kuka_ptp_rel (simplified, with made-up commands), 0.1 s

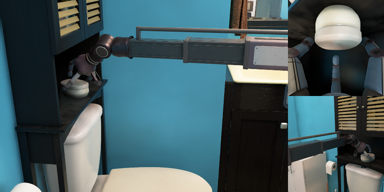R joints 36 178 178 -25 -42 -28, 803 -627 78, 44 -66 -61, 89 22 40, 90, tips 0 -70 146, 63 38 148, -14 8 147. Torso joints 644. Camera 978 741 456, -32 -89 -33, -94 34 -1

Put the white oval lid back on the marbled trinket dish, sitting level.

GRIP(88.5)
